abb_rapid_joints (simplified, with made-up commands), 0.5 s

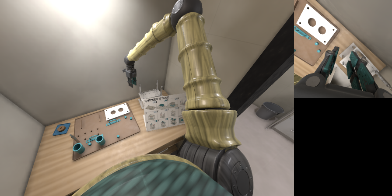R joints 132 29 15 89 -41 -51 3, 822 -385 289, 1 0 -100, 22 -97 1, 34. Torso joints 775. Base. Head -36 43. Camera 117 -49 828, 59 -42 -68, -58 -81 0
MoveAbsJ [131.5,29.0,14.6,88.6,-40.5,-50.6,2.9], v10, fine, tool0;
g_MoveTo 33.5;
Set_torso [774.9];
Set_base [0.0,0.0,0.0];
Set_head [-35.6,43.2];

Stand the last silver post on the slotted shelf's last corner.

MoveAbsJ [130.9,18.7,18.0,95.6,-38.4,-44.5,14.5], v400, fine, tool0;
Set_head [-35.5,43.1];
